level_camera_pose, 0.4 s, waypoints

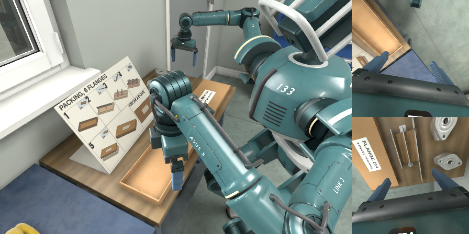R 44 520 1111, -1 100 0, -90 -1 44, 110. L -8 424 341, 0 100 0, 21 0 -98, 110. Base. Camera 679, 0 63 78, 100 0 0
R511630528499600500410499544110 L498606335500600500521500402110 B500500500

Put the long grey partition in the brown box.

R503643532500600500410500544066
